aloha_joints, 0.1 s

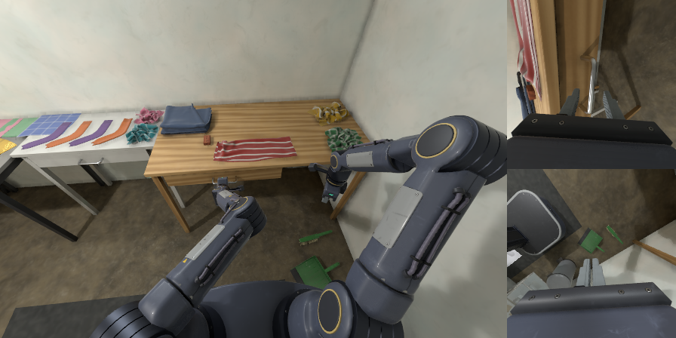R joints 18 34 0 102 -29 42 -56, 451 -338 925, 0 0 -100, 87 -49 0, 4. L joints -36 111 -65 66 -16 -19 -11, 702 82 742, 76 0 -65, -65 0 -76, 44. Torso joints 586. Base. Head -6 49. Camera 51 -10 1600, 65 -6 -75, -10 -100 0
[-0.631, 1.931, -1.130, 1.148, -0.278, -0.328, -0.193, 0.40, 0.311, 0.597, 0.002, 1.773, -0.511, 0.724, -0.986, 0.04, 0.586, 0.000, 0.000, 0.000, -0.098, 0.851]

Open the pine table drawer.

[-0.572, 1.948, -1.132, 1.045, -0.292, -0.281, -0.195, 0.40, 0.311, 0.596, 0.002, 1.773, -0.511, 0.725, -0.986, 0.06, 0.586, 0.000, 0.000, 0.000, -0.099, 0.851]
